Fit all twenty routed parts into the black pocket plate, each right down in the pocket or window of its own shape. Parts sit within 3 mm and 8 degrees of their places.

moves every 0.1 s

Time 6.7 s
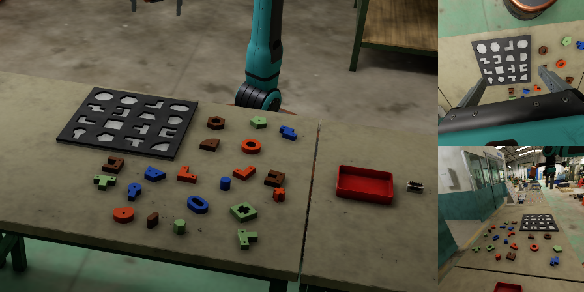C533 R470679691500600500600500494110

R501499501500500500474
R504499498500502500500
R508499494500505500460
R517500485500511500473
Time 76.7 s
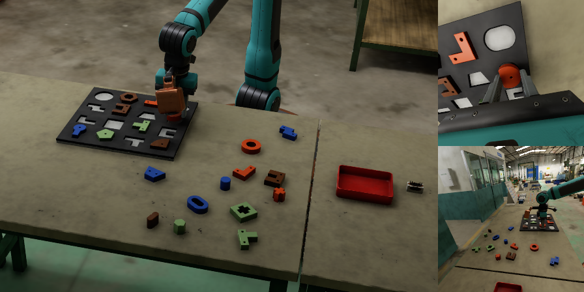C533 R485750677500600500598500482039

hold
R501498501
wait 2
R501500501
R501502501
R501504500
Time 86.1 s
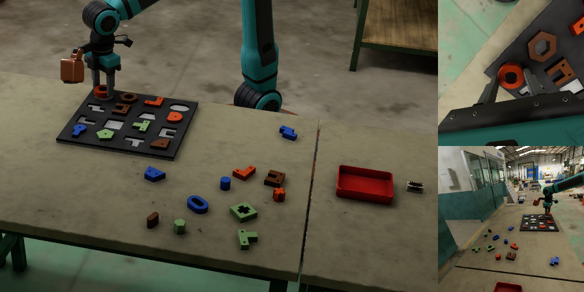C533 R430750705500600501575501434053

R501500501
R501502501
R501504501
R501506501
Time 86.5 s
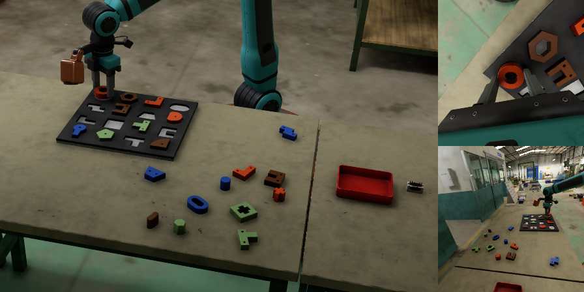C533 R430751705500600501575501434053

R501506501
R501506501
R501505501
hold
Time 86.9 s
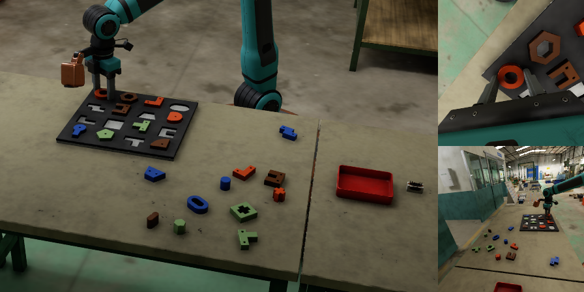C533 R430753705500600501575500434053

R501501501
hold
hold
R501498501
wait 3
R501499501500500500510
R501499501500500500507
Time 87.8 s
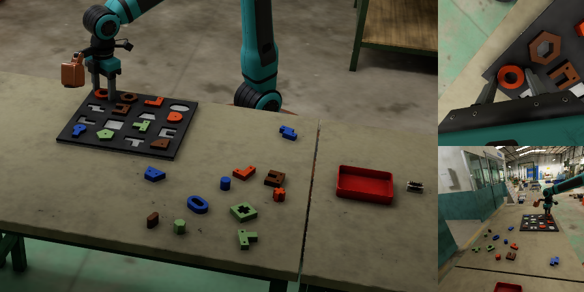C533 R430753705500600501575500434063

hold
hold
R501498500
R500493501
R501488500
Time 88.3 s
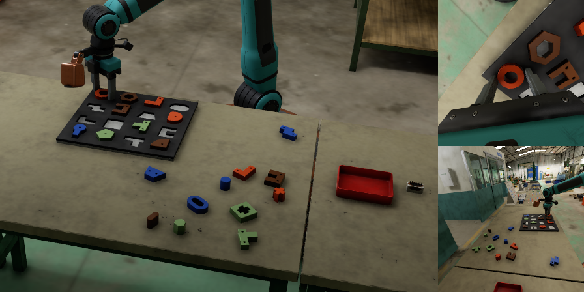C533 R430753705500600501575500434060

R508480493499500500500
R517475484499500500490
R529476471
R538480460500501500482
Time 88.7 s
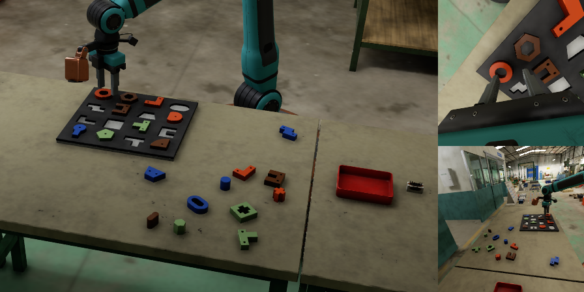C533 R435746699500600500575500434041

R545487453
R549493449
R550496448
R550498448499501500500
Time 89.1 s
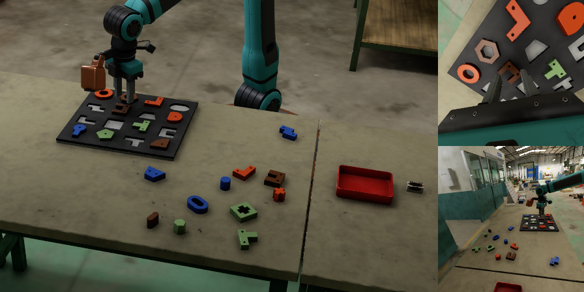C533 R450744683500600501575501434041

R550498448
R550498448
R550499447
R550499447499501499500
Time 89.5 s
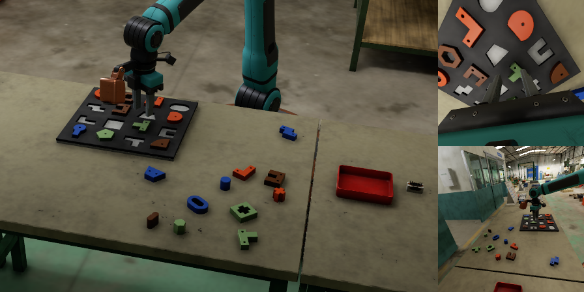C533 R465744666499600500574501433041

R550500447
R551499448
R551499448500501500500
R551499448
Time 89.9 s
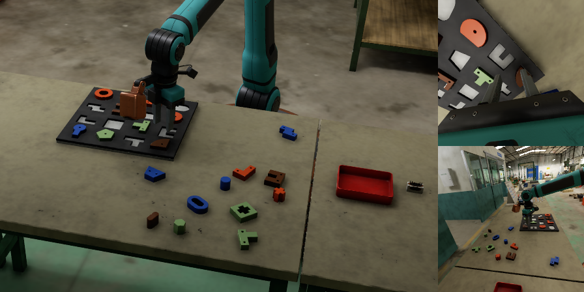C533 R481744649500600500573501432041

R550499448500501500500
R550499448
R550499447499501499500
R550499447
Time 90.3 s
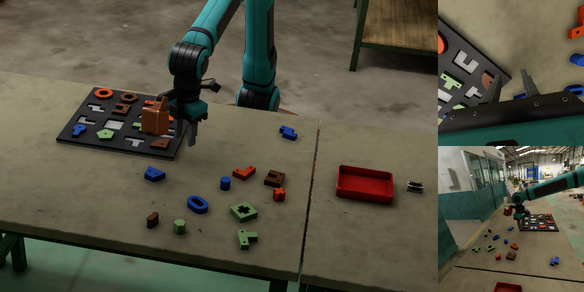C533 R496744631500600501573501432041

R550499447499501499500
R550499448
R548500451500501500500
R545501454
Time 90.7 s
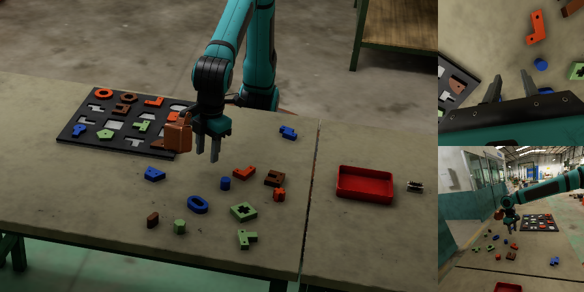C533 R511744615500600500572501431041

R539502460499501500500
R532503467
R522506477
R514507487
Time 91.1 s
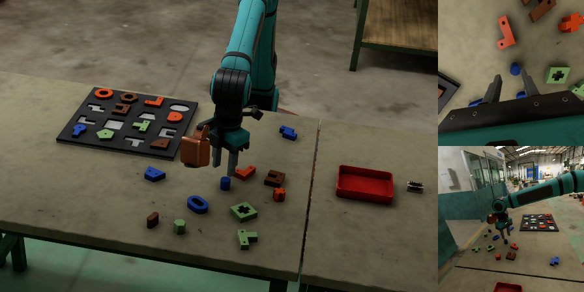C533 R521746604499600500572500430041

R507506494
hold
hold
hold
R501502500
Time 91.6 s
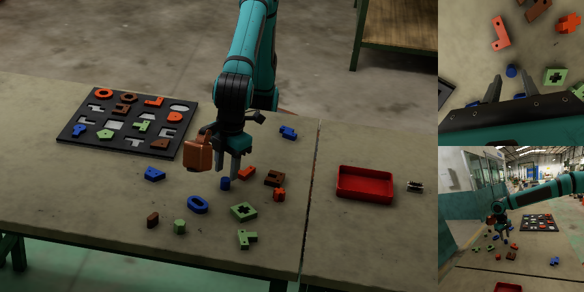C533 R522747603500600500572500430041

R501506499
R501510499
R501512500
R501511500
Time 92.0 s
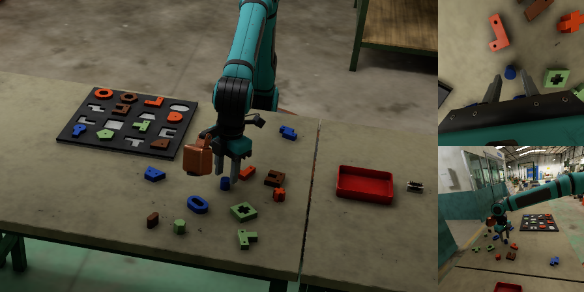C533 R522750602500600500572500430041

R501510501
hold
R501504501
hold
